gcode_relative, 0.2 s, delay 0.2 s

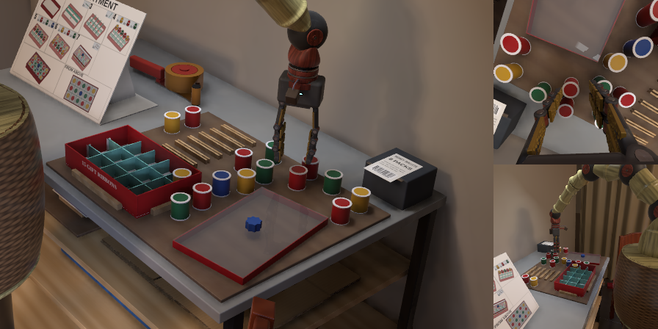R 649 -364 98, 0 0 -100, -43 90 0, 53. Base. Camera -626 -1236 913, 69 54 -49, 64 -76 7

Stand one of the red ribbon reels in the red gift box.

G91 G1 X-0.5 Y0.5 Z0.9
